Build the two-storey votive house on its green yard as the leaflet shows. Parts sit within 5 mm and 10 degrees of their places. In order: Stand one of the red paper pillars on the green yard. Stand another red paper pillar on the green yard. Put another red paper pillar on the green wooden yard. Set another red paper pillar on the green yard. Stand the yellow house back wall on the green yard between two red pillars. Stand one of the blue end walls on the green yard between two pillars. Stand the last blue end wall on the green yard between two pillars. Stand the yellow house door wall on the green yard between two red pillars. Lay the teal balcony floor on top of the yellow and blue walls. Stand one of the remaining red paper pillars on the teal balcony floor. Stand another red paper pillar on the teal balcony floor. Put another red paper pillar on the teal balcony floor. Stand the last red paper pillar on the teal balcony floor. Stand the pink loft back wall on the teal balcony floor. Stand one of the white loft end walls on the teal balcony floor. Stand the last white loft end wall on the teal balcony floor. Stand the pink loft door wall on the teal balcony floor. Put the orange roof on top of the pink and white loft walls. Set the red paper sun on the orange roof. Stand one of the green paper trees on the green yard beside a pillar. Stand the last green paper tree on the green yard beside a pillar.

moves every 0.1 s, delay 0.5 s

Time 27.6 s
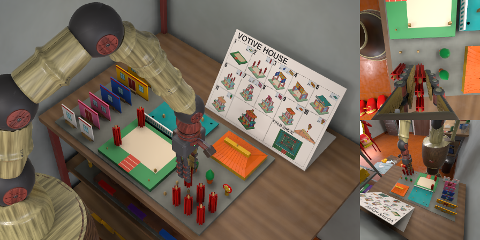C548 R506830497501600501567499574021e455674467

R492501532
R494507523
R497511512
R499510504
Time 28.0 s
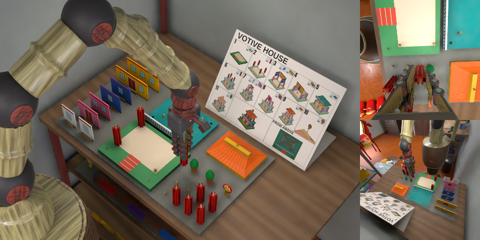C548 R502826515500600500567500574021e451674475

R500506499
hold
R500498499501500500500
hold
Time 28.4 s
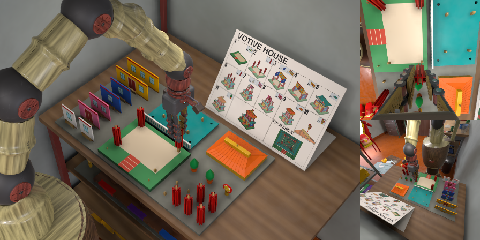C548 R499826531500600500567500574021e450677483

hold
hold
hold
R500498498
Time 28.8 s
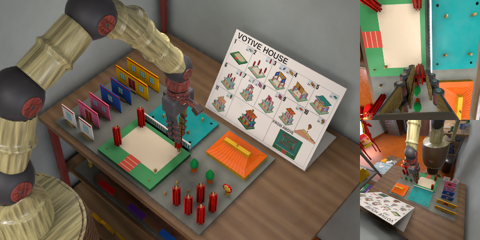C548 R499830532500600500567500574021e451679485

hold
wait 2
R500502499
R501506499
R500509499
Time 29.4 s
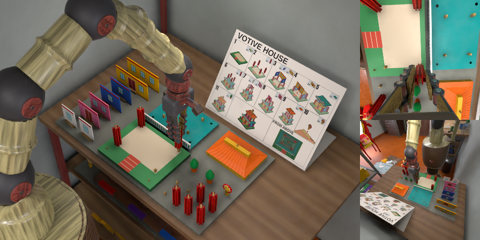C548 R499830532500600501567499574021e451679484

R500510499
R499509498
R499507498
R499503499
hold
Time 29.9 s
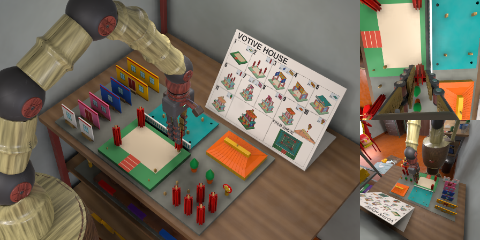C548 R499832532500600501567499574021e452681485

R500499499
hold
R500499499500500500511
hold
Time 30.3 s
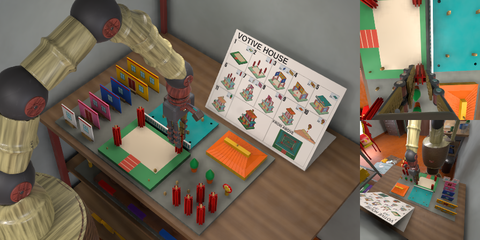C548 R499836532500600501567499574022e454683487

hold
hold
hold
hold
R499497499
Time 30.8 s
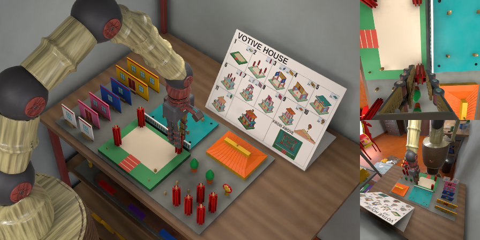C548 R499836532500600501567499574021e454683487

R499492499
R500485499
R500474499
R500466497
